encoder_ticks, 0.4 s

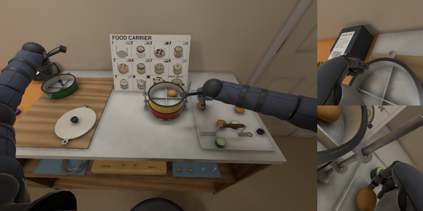R joints 84 29 -98 93 45 -70 61, 618 -104 885, 4 -21 -98, 98 19 0, 26, tips 15 18 124, 15 74 126, 7 43 74, -10 40 66, -21 40 60. L joints 61 59 -40 50 39 -70 41, 596 689 940, 0 0 -100, -55 -83 0, 96, tips 15 15 121, 21 -109 122, 4 -109 124, -12 -110 120, -28 -107 100. Torso joints 672. Base. Head 12 48. Camera 127 17 1382, 66 14 -74, 21 -98 0
3001,2376,936,3111,2558,1254,2744,26,15,18,124,15,74,126,7,43,74,-10,40,66,-21,40,60,2745,2718,1590,2615,2495,1254,2519,96,15,15,121,21,-109,122,4,-109,124,-12,-110,120,-28,-107,100,672,0,0,2048,2185,2593

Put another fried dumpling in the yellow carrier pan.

3007,2373,941,3114,2564,1236,2752,8,17,33,122,17,58,123,7,43,69,-10,40,61,-20,40,56,2745,2718,1590,2616,2495,1254,2519,96,15,15,121,21,-109,122,4,-109,124,-12,-110,120,-28,-107,100,672,0,0,2048,2185,2593
